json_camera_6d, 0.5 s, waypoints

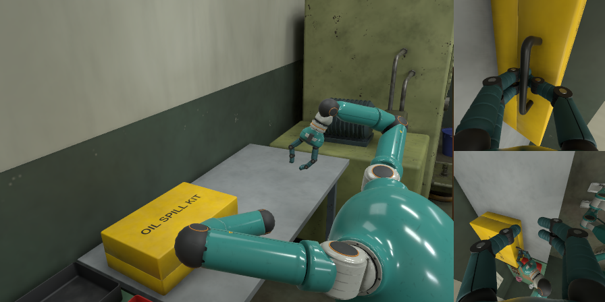R 271 45 1362, -41 85 34, 80 51 -32, 28, tips 0 -23 145, 12 22 147, -12 22 146. L -61 283 1182, -71 33 63, -47 -88 -7, 0, tips 0 -2 141, 12 -5 145, -12 -5 145. Base. Camera 1643, -6 -93 -37
{"right": {"position": [0.271, 0.045, 1.362], "rotation": [0.446, -0.141, 0.884, 0.797, 0.513, -0.320], "gripper": 0.028, "thumb": [0.000, -0.023, 0.145], "index": [0.012, 0.022, 0.147], "middle": [-0.012, 0.022, 0.146]}, "left": {"position": [-0.061, 0.283, 1.182], "rotation": [-0.528, 0.348, -0.774, -0.473, -0.878, -0.072], "gripper": 0.000, "thumb": [0.000, -0.002, 0.141], "index": [0.012, -0.005, 0.145], "middle": [-0.012, -0.005, 0.145]}, "base": [0.000, 0.000, 0.000]}

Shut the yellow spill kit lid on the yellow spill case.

{"right": {"position": [0.272, 0.045, 1.362], "rotation": [0.446, -0.142, 0.884, 0.797, 0.513, -0.320], "gripper": 0.028, "thumb": [0.000, -0.023, 0.145], "index": [0.012, 0.021, 0.147], "middle": [-0.012, 0.023, 0.147]}, "left": {"position": [-0.059, 0.287, 1.182], "rotation": [-0.529, 0.341, -0.777, -0.469, -0.880, -0.067], "gripper": 0.029, "thumb": [0.000, 0.023, 0.145], "index": [0.012, -0.023, 0.146], "middle": [-0.012, -0.023, 0.146]}, "base": [0.000, 0.000, 0.000]}
